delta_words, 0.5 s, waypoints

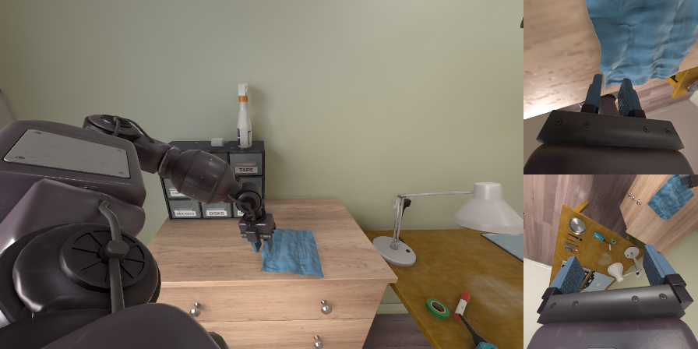R 284 -69 177, 0 100 0, -66 0 75, 94. L 5 437 444, 24 97 -5, 91 -24 -33, 28. Camera 497, 0 40 91, 100 0 0

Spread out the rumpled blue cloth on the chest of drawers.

R right 0 L right 16 up 6 away 36 tipaway 6 cw 33 tipleft 8
